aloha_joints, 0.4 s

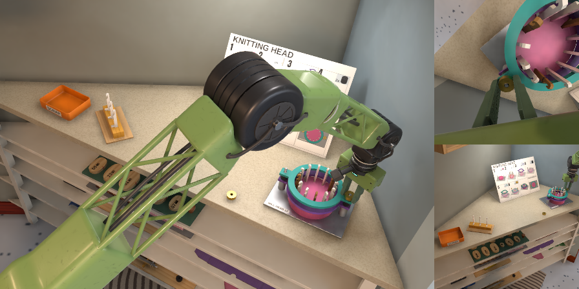R joints 17 52 76 0 52 -8, 981 -275 83, 0 0 -100, 15 99 0, 26. Torso joints 618. Camera 143 -464 1004, 56 45 -70, 66 -75 5
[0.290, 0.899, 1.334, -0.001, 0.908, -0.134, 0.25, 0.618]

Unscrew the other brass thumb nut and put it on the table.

[0.290, 0.897, 1.337, -0.001, 0.906, -0.795, 0.14, 0.618]
